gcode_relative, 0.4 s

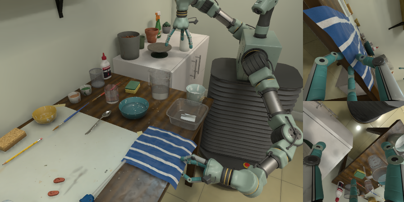R 450 47 243, 0 0 -100, 0 100 0, 142, tips 0 -82 147, 71 41 147, -71 41 147. L 294 705 -8, 97 -21 -11, 11 -1 99, 38, tips 0 15 147, 25 -22 147, -23 -22 149. Camera 246 1282 679, 25 -79 -57, -96 -29 -1

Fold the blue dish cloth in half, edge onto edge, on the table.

T2 G91 G1 X0.0 Y0.0 Z0.0 A0.0 B0.0 C0.0 S22.7
T2 M100 (thumb) 0.0 -0.5 0.1
T2 M100 (middle) 2.0 1.7 -0.2
